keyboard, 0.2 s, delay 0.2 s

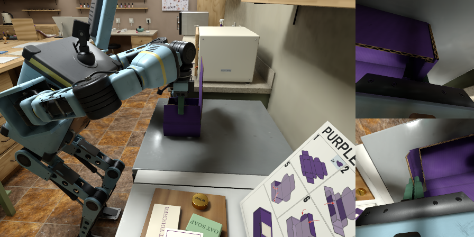R 12 360 727, -1 100 -4, 6 4 100, 2. L 43 471 971, 39 92 -2, 7 -1 100, 9. Base. Camera 491, 0 48 88, 100 0 0

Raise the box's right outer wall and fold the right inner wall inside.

R> w6 k1 x2 L> x2
